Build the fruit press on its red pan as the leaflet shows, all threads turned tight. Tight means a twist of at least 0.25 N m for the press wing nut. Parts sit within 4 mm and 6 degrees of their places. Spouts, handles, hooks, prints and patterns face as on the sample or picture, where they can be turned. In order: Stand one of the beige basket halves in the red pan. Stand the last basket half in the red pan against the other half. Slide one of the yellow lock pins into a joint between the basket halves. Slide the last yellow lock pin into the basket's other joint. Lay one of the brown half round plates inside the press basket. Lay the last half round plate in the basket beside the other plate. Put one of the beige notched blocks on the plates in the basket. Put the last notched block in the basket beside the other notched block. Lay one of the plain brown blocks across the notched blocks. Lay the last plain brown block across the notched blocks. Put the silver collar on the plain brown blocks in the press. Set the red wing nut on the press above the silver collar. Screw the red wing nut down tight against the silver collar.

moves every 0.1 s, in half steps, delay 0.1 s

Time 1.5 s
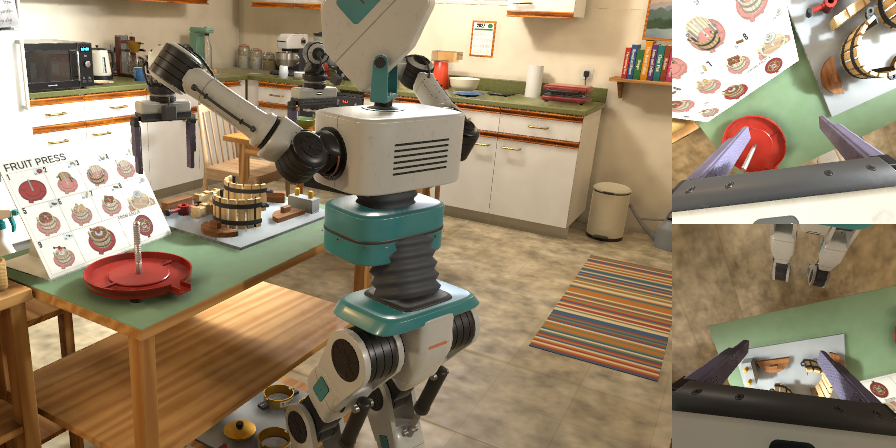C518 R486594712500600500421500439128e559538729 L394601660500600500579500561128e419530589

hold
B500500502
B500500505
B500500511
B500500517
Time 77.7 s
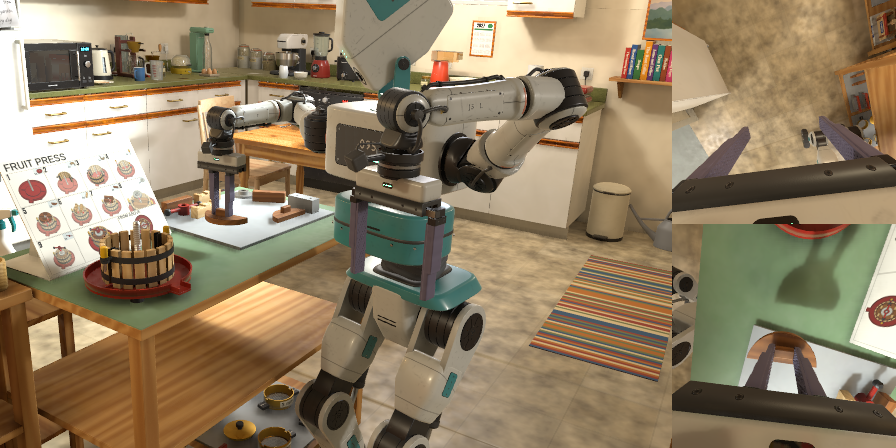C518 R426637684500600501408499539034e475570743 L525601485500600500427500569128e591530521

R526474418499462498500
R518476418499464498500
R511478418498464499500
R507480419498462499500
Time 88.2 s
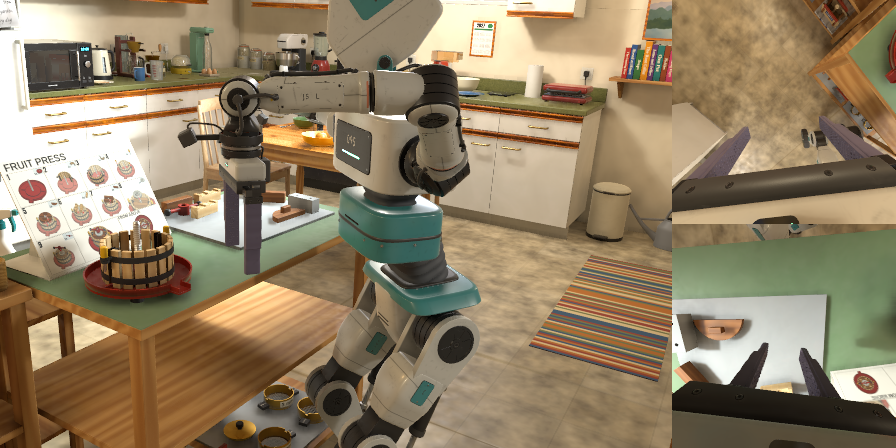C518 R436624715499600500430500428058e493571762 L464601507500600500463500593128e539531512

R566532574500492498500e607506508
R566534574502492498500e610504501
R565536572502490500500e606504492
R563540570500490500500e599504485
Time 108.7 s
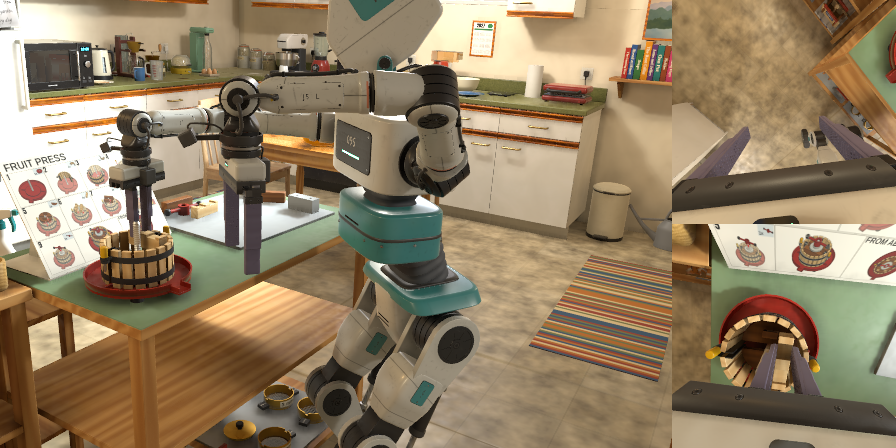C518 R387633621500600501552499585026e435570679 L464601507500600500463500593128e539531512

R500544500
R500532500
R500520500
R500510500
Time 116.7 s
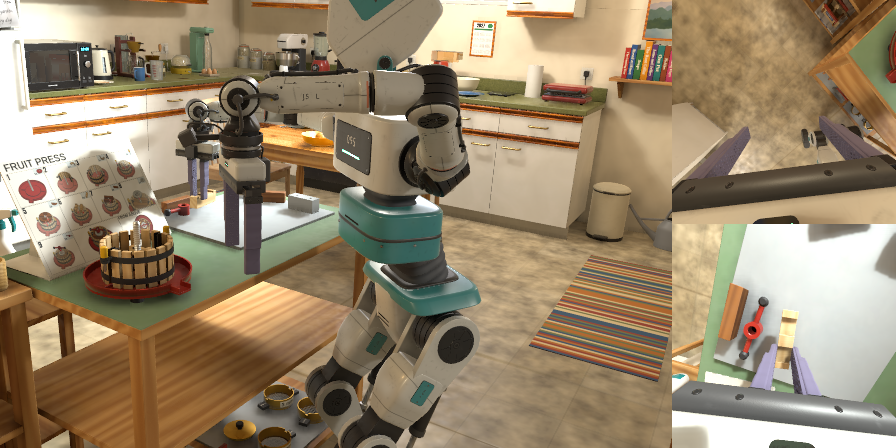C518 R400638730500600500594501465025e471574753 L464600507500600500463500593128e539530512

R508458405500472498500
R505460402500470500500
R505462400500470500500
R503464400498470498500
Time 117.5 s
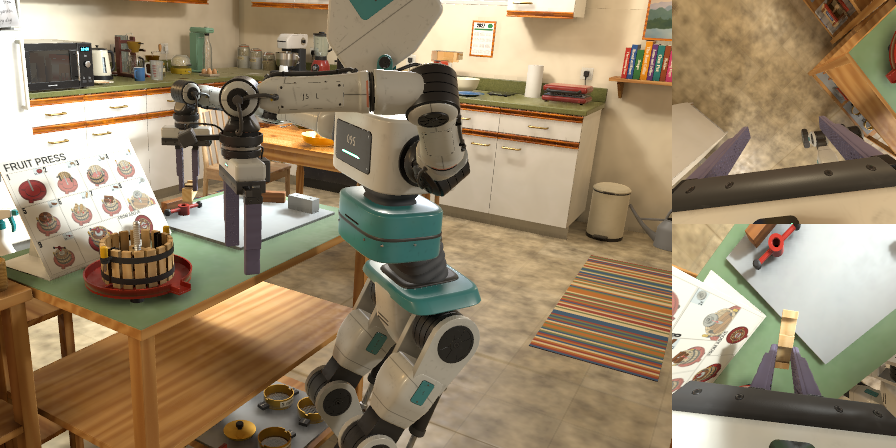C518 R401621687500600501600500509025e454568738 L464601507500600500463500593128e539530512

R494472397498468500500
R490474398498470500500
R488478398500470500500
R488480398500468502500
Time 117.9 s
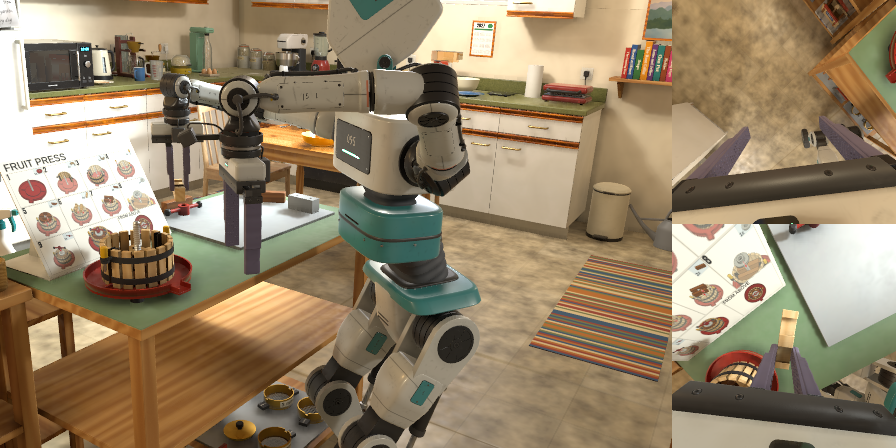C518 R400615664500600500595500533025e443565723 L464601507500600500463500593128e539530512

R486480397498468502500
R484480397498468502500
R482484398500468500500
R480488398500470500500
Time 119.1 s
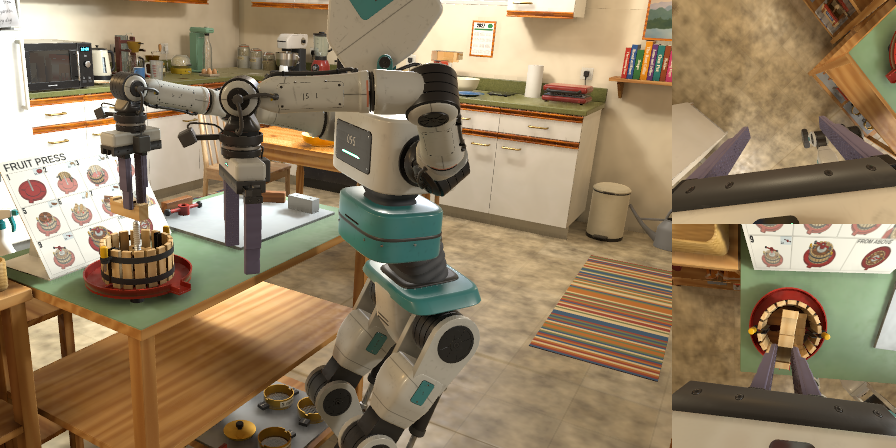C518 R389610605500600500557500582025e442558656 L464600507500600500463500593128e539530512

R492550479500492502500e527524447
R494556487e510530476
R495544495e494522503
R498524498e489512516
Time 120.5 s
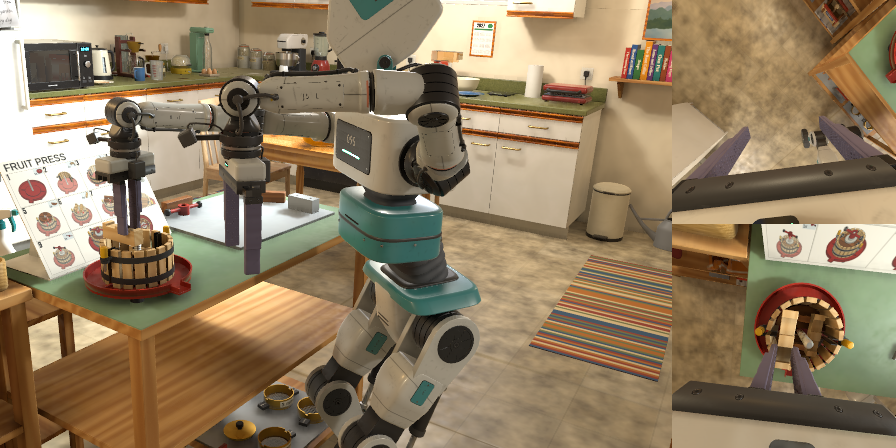C518 R387623600499600500552500586025e447564645 L464601507500600500463500593128e539530512

R508512513
R506528511498498498500
R503542504
R502550498
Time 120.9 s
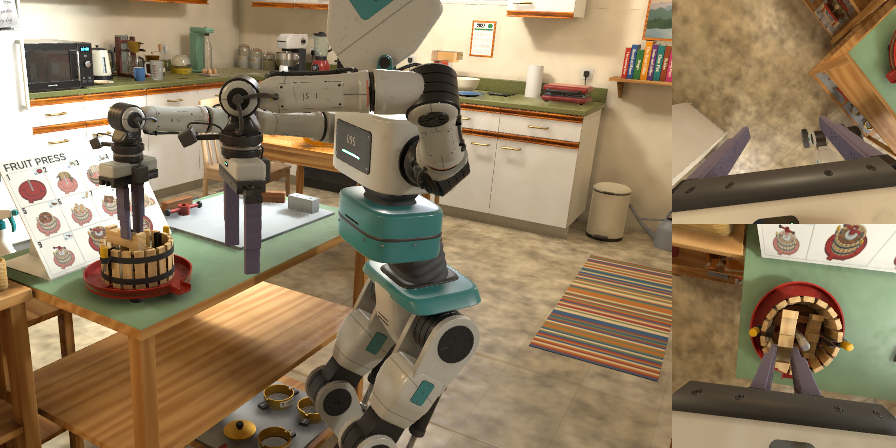C518 R388627602500600500551500586025e442566654 L464600507500600500463500593128e539530512

R500550500
R500550502
R500546500
R500534498
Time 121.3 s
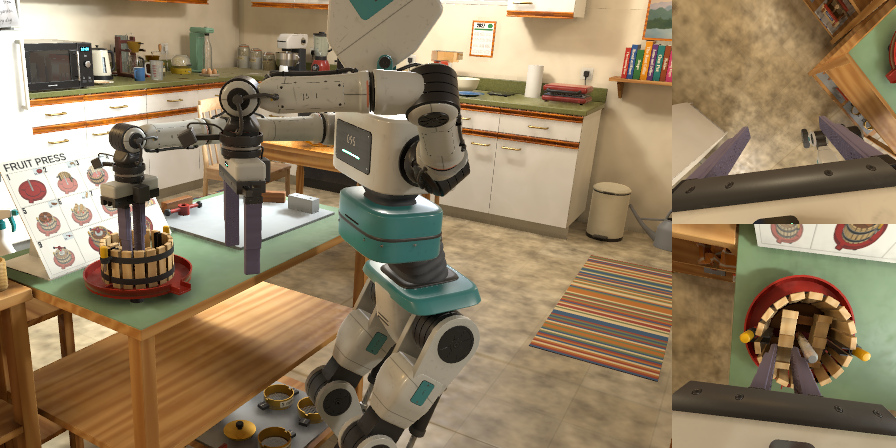C518 R388638602500600500551500586025e440572656 L464601507500600500463500593128e539530512

R500522498
hold
hold
R500500502
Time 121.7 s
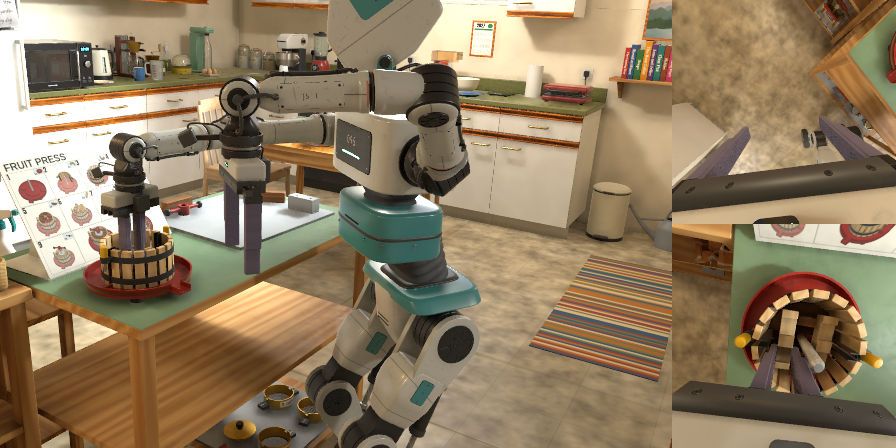C518 R388642601500600500551500586025e441575656 L464601507500600500463500593128e539530512

hold
R500500500
hold
hold
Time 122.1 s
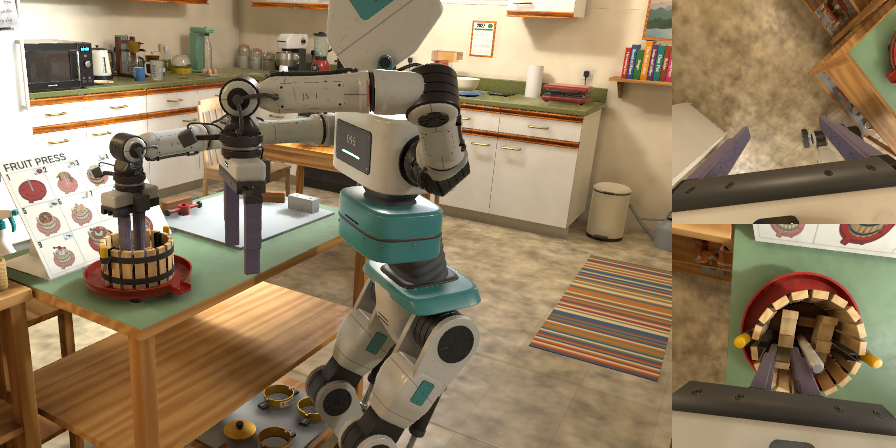C518 R388642601500600500551500586025e440575656 L464601507500600500463500593128e539530512

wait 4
R500500498500500500510
R500500498500500500505
hold
hold
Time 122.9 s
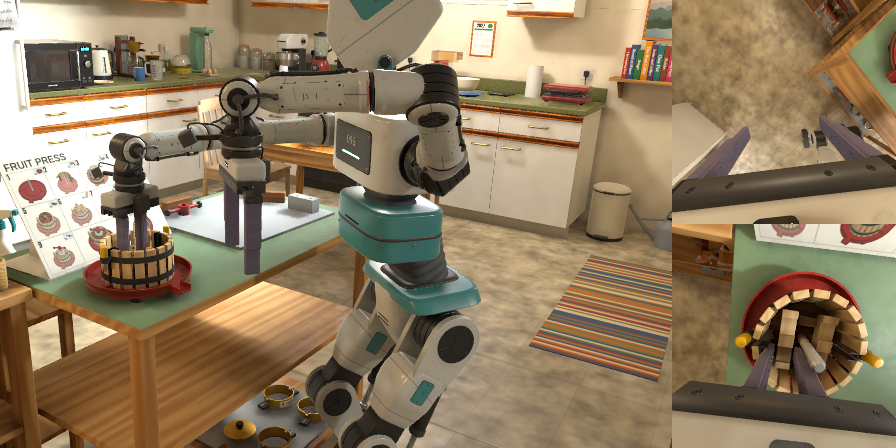C518 R388642601500600500551500586035e441575655 L464601507500600500463500593128e539530512

hold
hold
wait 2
R500488500
R500470500
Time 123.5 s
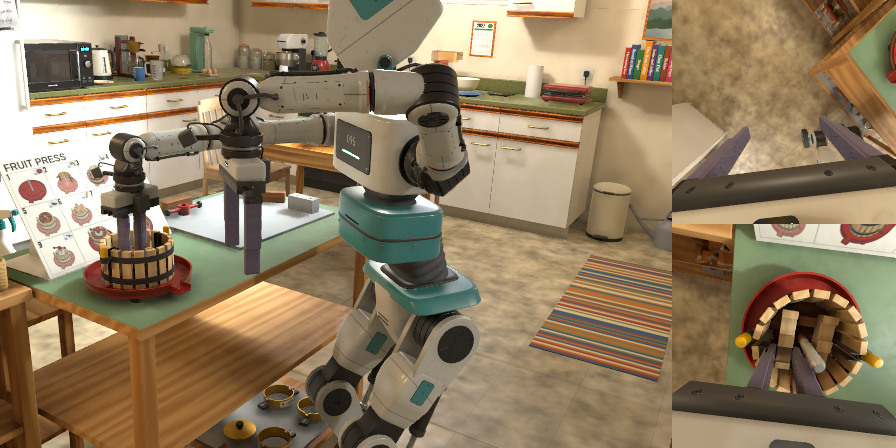C518 R388642601500600500551500586030e441575655 L464601507500600500463500593128e539530512

R500442500
R500422500
R502414500
R502420502
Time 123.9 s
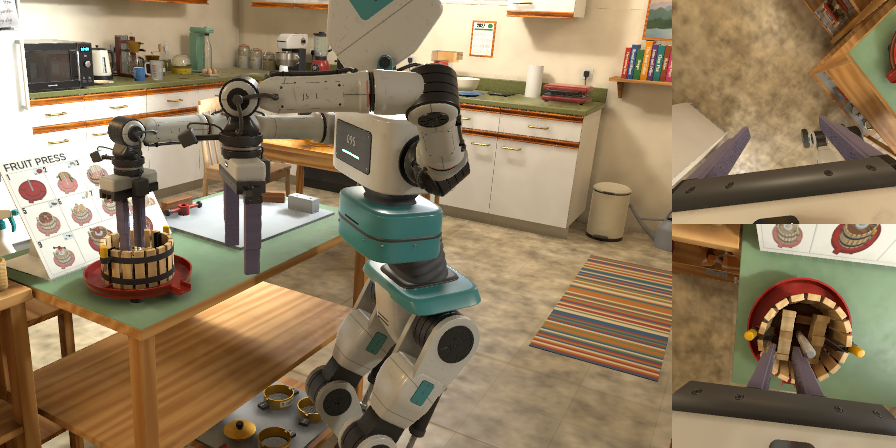C518 R388631601500600500551501586030e441569655 L464601507500600500463500593128e539530512

R504440511
R508462525
R514480548500496500500
R524490569500494500500
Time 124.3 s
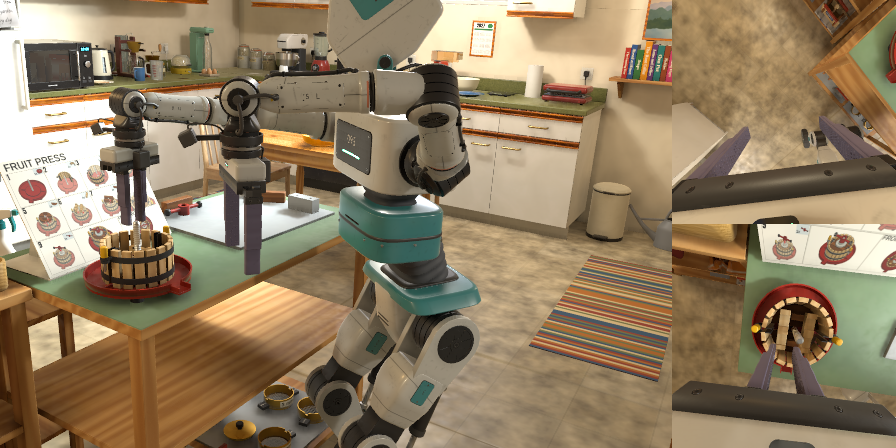C518 R389617604499600500551500586030e441562658 L464601507500600500463500593128e539530512

R531498584500494498500
R535502595500494498516
R536504601502494498500
R536506603502492498500
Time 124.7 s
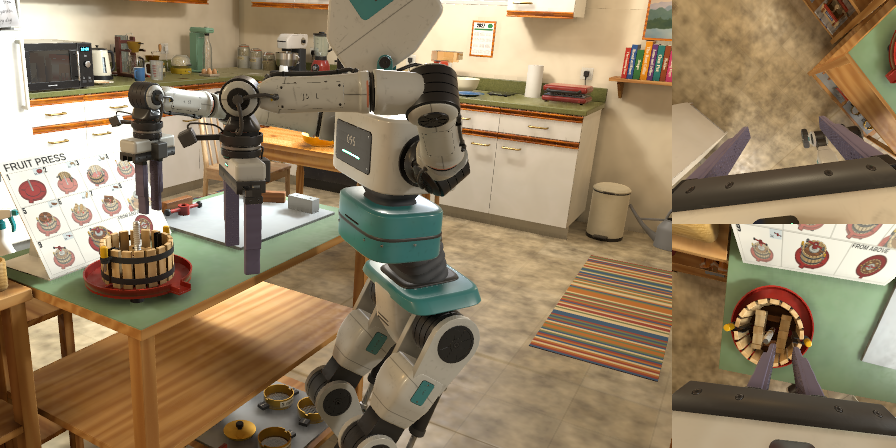C518 R395616621499600500547501588030e435563684 L464601507500600500463500593128e539530512

R536508601500492498500
R536508601500492498500
R536508601502492498500
R536510601502494498500
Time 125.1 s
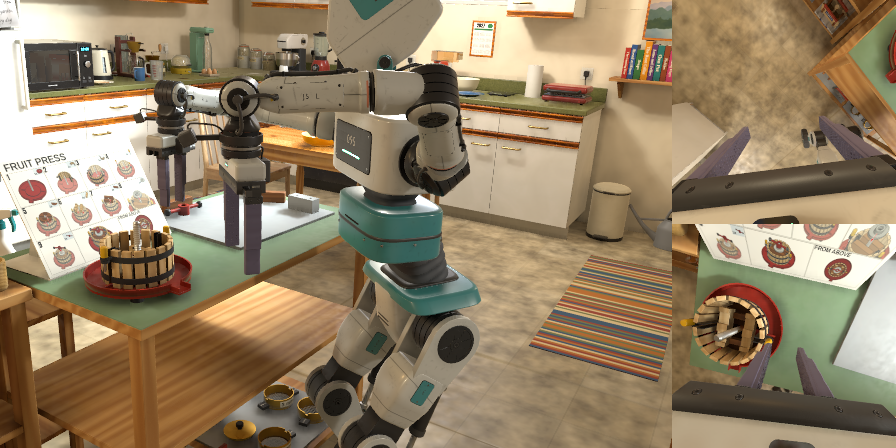C518 R403617643499600499542501591046e438565709 L464601507500600500463500593128e539530512

R536510601502494498500
R534510602502492498500
R534512602500492498500
R536512601500492498500
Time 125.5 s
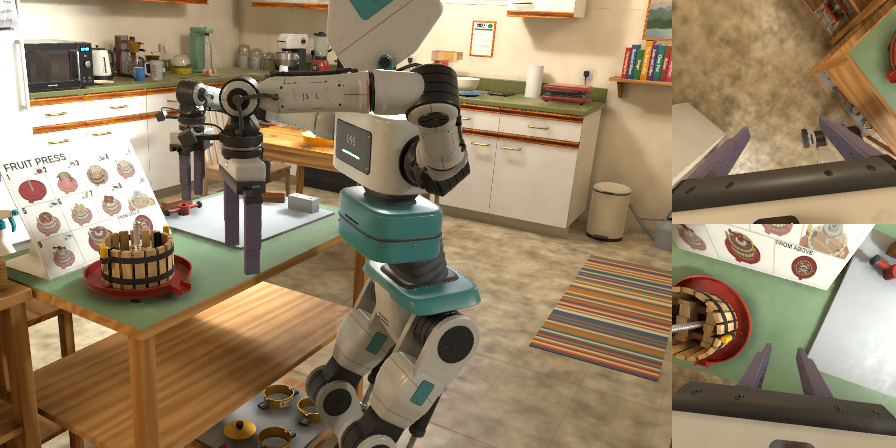C518 R411619666499600500537501593046e447568730 L464601507500600500463500593128e539530512

R536512599502492498500
R536512599502494498500
R536512599502494498500
R536512599502492500500
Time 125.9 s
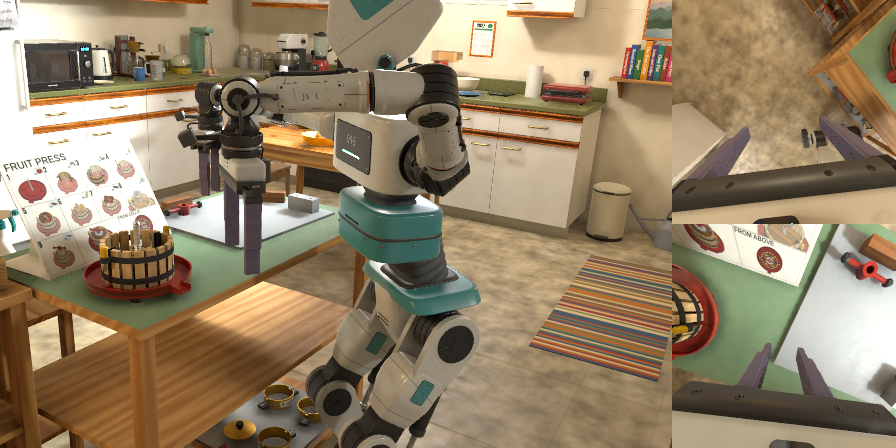C518 R419622688499600500531501595046e463571747 L464601507500600500463500593128e539530512

R534512600500492500500
R534514600500494498500
R536514599502494498500
R536514599502492500500e584510530
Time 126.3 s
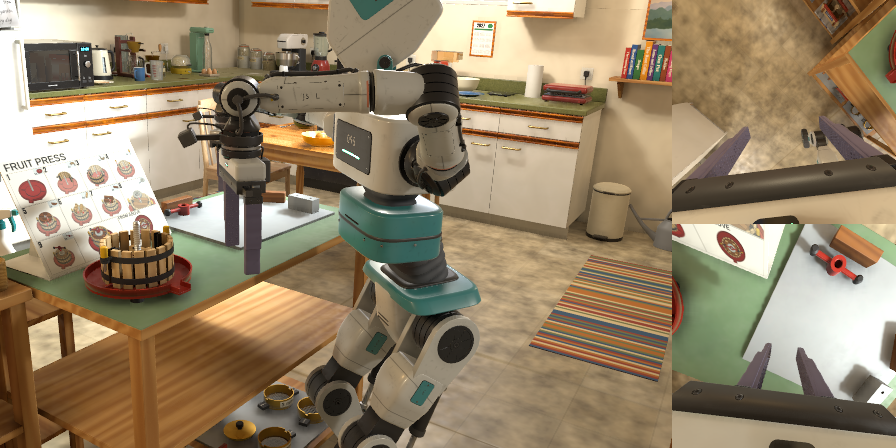C518 R426625710500600499526501597046e482572759 L464601507500600500463500593128e539530512

R536516599500492500500e583510524
R534516600500494500500e580508517
R534516600502494500500e573506510 Le500500498
R534518600502492500500e568506504
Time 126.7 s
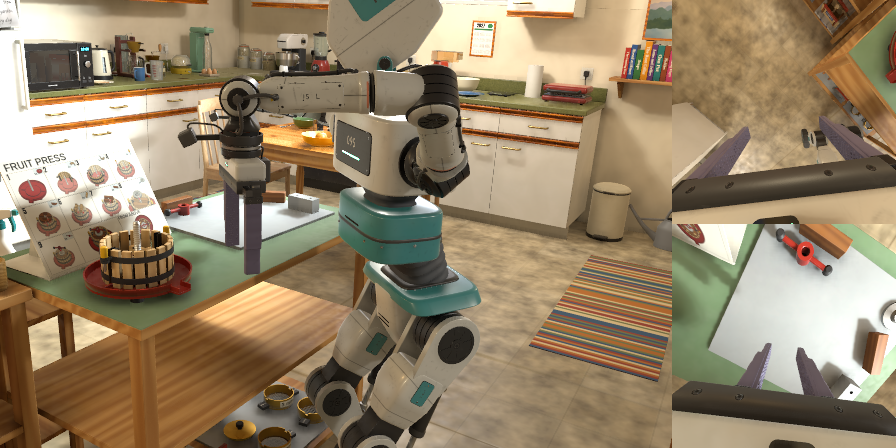C518 R434628732500600499521501598046e501574764 L464600507500600500463500593128e539531513

R533518598502492500500e565504503
R536518599502492500500e555506499
R536518599500492500500
R534520600500494500500
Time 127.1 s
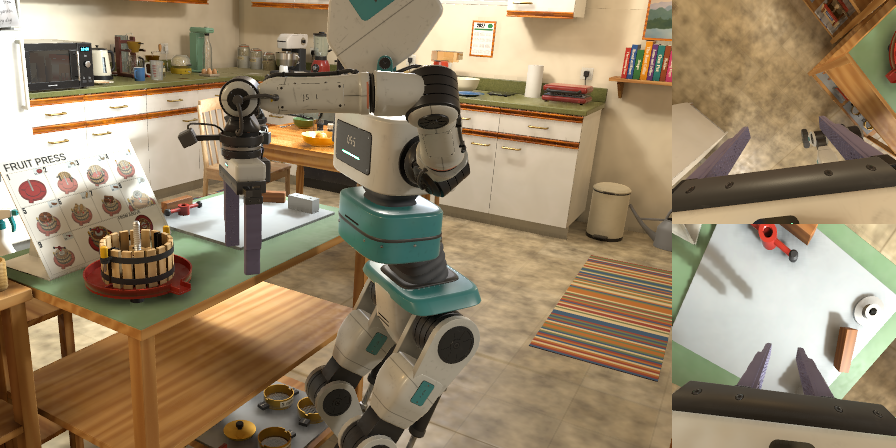C518 R442632754500600500515500599046e515575764 L464601507500600500463500593128e539531512

R533524598502494500500
R533526596502492500500
R532528590502492500500e518506497
R529530582502494500500e508510499
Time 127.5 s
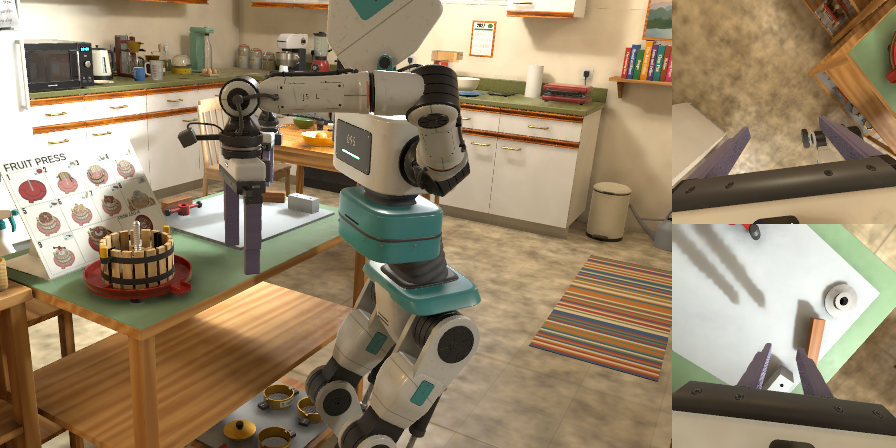C518 R449637776500600499510501600046e523575764 L464601507500600500463500593128e539531512

R519528562
R512524534502498500500
R505516515
hold
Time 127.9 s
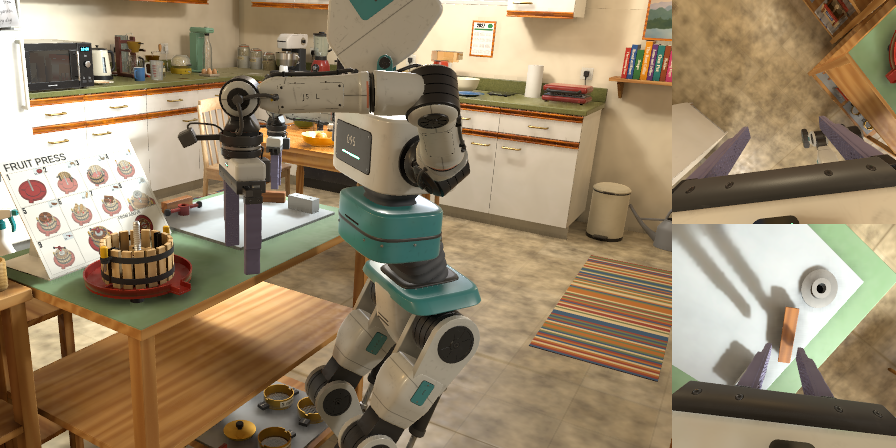C518 R454643789500600499507501600046e524576763 L464601507500600500463500593128e539531512

hold
hold
hold
R500508500
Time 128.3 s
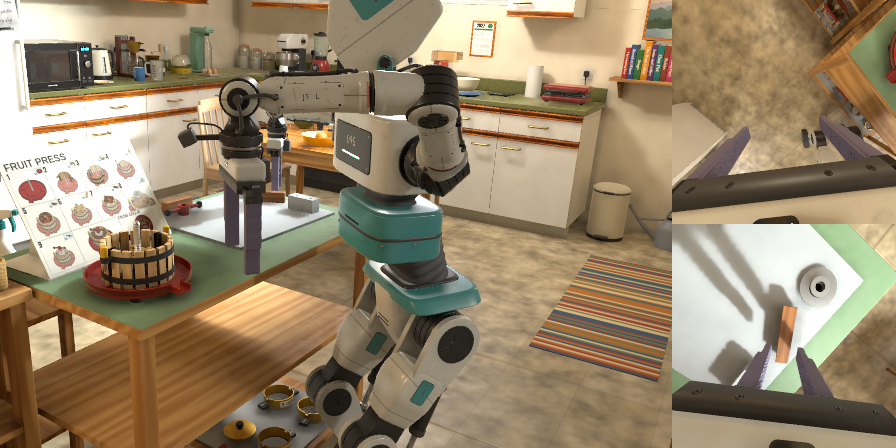C518 R454644790500600500506500600046e524576763 L464601507500600500463500593128e539531512

R498516500
R498526500
R498532500
R500528500
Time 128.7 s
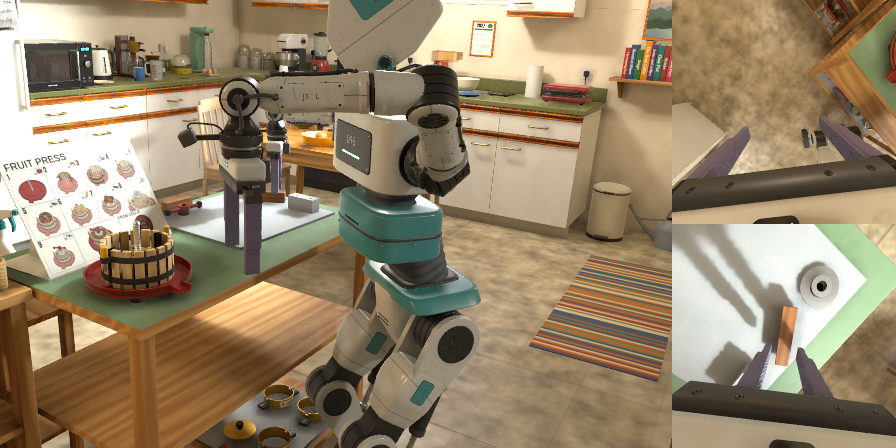C518 R454647790500600500507500600046e524577763 L464601507500600500463500593128e539531512

R500518500
R500510500
hold
hold
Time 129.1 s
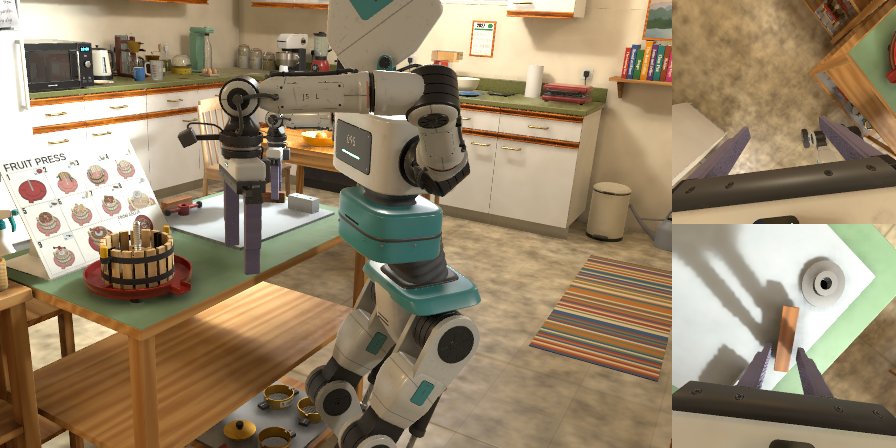C518 R454652790500600500507500600046e524577763 L464601507500600500463500593128e539531512

R500500498500500502460
R500500498500500502460
R500500500500500500460
hold
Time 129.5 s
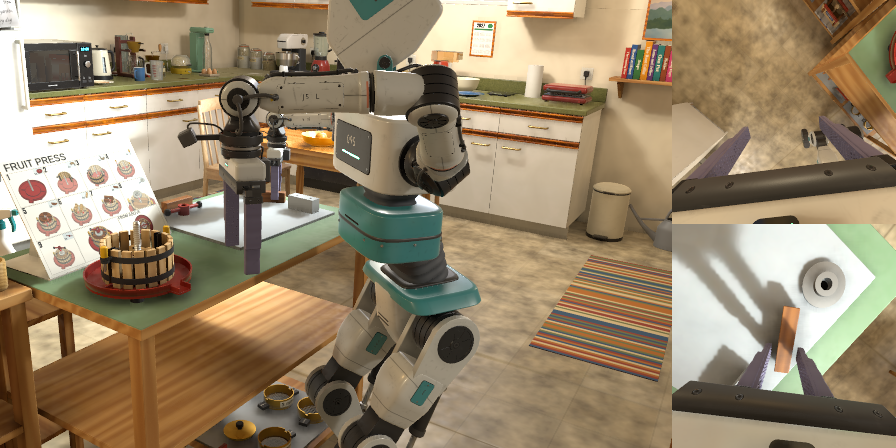C518 R454652790499600500507500600046e524577763 L464601507500600500463500593128e539531512

hold
R502500500500500500467
hold
hold
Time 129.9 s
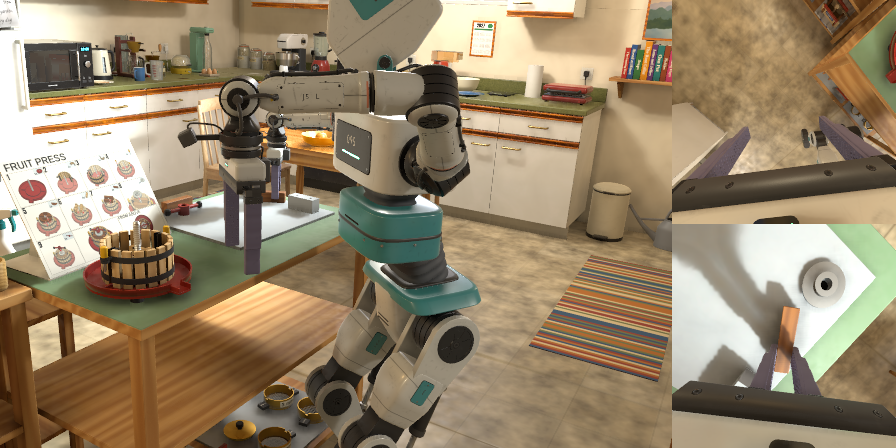C518 R454652790500600500506500600025e524577763 L464601507500600500463500593128e539531512

hold
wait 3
R498486498e498506500
R494472491500498500500
R486464468500494500500
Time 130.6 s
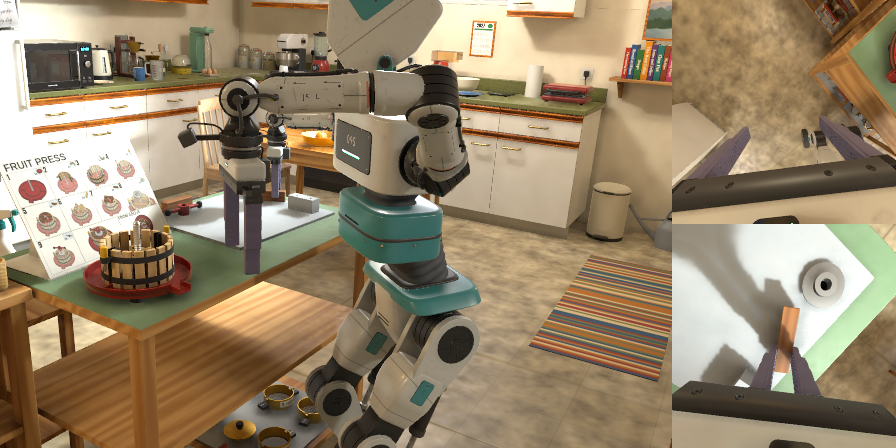C518 R453650789500600500506500600025e524578763 L464601507500600500463500593128e539531512

R478462441500488500500
R466464421500486500500
R462468411498484500500e478496504
R461472405498482498500e468502504
